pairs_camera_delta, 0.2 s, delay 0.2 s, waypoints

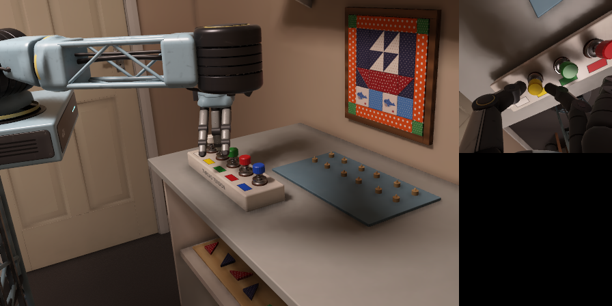R -24 -36 1377, 9 93 35, -12 36 -93, 36, tips 0 -30 176, 30 124 157, 0 28 179, -30 124 157. Base. Camera 541, -8 -93 -35

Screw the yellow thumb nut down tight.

position x=+0 y=+0 z=+0 rotation rx=+0.0 ry=-0.4 rz=-0.1 grip=+1 thumb thumb_x=+0 thumb_y=+1 thumb_z=+0 index index_x=+0 index_y=-1 index_z=+0 middle middle_x=+0 middle_y=+0 middle_z=+0 ring ring_x=+0 ring_y=+0 ring_z=+0 | base forward=+0 left=+0 turn_left=+0.0
